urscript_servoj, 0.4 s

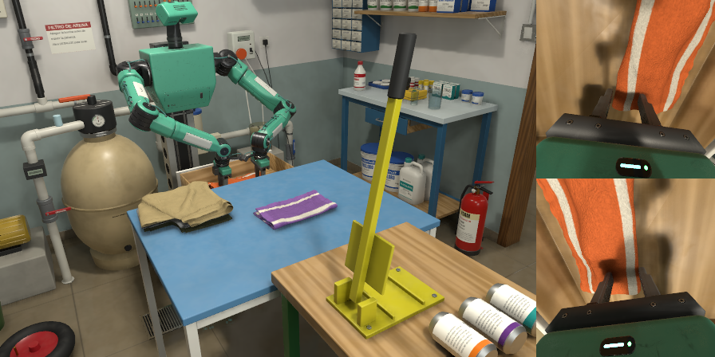R joints 76 9 -120 90 -95 60 -6, 452 17 728, -16 0 -99, 99 -2 -16, 48. L joints 36 38 -63 99 55 -92 -39, 476 206 730, -16 2 -99, -99 2 16, 47. Torso joints 675. Base. Camera 2196 -672 1586, -80 43 -41, 49 87 -5
servoj([1.3311, 0.1623, -2.0888, 1.5659, -1.6663, 1.0424, -0.0967]) # right
rq_move(144) # right
servoj([0.6271, 0.6663, -1.0953, 1.7328, 0.9641, -1.6101, -0.6808]) # left
rq_move(145) # left
set_torso([0.675])
set_base([0.000, 0.000, 0.0000])

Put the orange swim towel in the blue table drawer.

servoj([1.3244, 0.1593, -2.0913, 1.5582, -1.6699, 1.0382, -0.0981]) # right
rq_move(151) # right
servoj([0.6222, 0.6640, -1.0982, 1.7245, 0.9564, -1.5993, -0.6851]) # left
set_base([0.000, 0.000, 0.0001])
